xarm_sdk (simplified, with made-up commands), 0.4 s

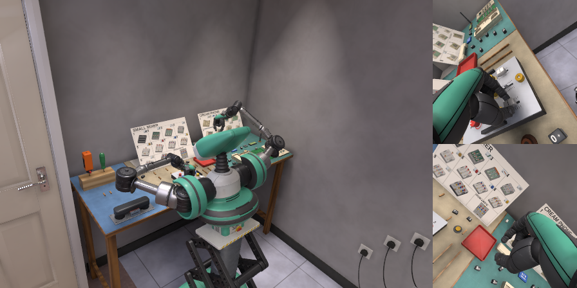R 474 -327 292, 2 1 -100, 98 18 2, 11, tips 15 29 125, 15 65 126, 6 43 74, -10 40 66, -22 39 59. L 391 -50 53, 0 -6 -100, -8 99 -6, 3, tips 16 -34 125, 16 -58 126, 6 -45 62, -10 -43 56, -22 -42 51. Base. Camera -785 845 1065, 65 -61 -45, -65 -76 8
right.set_servo_cartesian([474.1, -327.3, 291.8, 178.7, -0.2, 100.4])
right.set_gripper_position(94)
right.move_thumb(14.9, 28.6, 124.6)
right.move_index(15.3, 65.1, 125.5)
right.move_middle(6.4, 43.3, 74.3)
right.move_ring(-9.9, 39.9, 65.7)
right.move_little(-21.5, 39.3, 59.5)
left.set_servo_cartesian([390.5, -50.4, 52.6, -176.6, -0.2, -175.2])
left.set_gripper_position(25)
left.move_thumb(15.7, -34.1, 124.8)
left.move_index(16.4, -58.4, 125.9)
left.move_middle(6.4, -45.4, 62.5)
left.move_ring(-10.5, -43.4, 55.7)
left.move_little(-22.1, -41.9, 50.8)
base.move(0.0, 0.0, 0.0)

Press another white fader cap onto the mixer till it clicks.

right.set_gripper_position(99)
right.move_thumb(15.0, 29.1, 124.6)
right.move_index(14.7, 64.4, 125.5)
right.move_middle(6.2, 43.3, 74.1)
right.move_ring(-9.9, 39.9, 65.8)
right.move_little(-21.0, 39.1, 59.3)
left.set_servo_cartesian([390.8, -50.0, 47.1, -176.6, -0.2, -175.2])
left.set_gripper_position(0)
left.move_thumb(17.8, -53.6, 117.8)
left.move_index(19.4, -39.4, 117.9)
left.move_middle(6.4, -44.6, 63.2)
left.move_ring(-10.5, -43.4, 56.7)
left.move_little(-21.6, -41.9, 50.9)
base.move(0.2, 0.0, 0.0)
